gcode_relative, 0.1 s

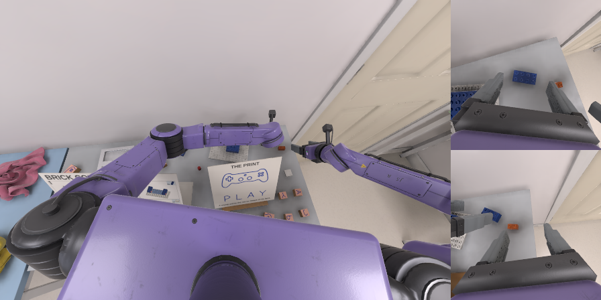R 479 -284 106, 58 21 -79, 33 -94 0, 72. L 517 -130 81, 48 -12 -87, -24 -97 0, 89. Base. Head 8 64. Camera 112 9 729, 43 6 -90, 14 -99 0

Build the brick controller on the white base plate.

T2 G91 G1 X1.9 Y-0.5 Z-3.4 A0.3 B1.3 C0.0 S89.3
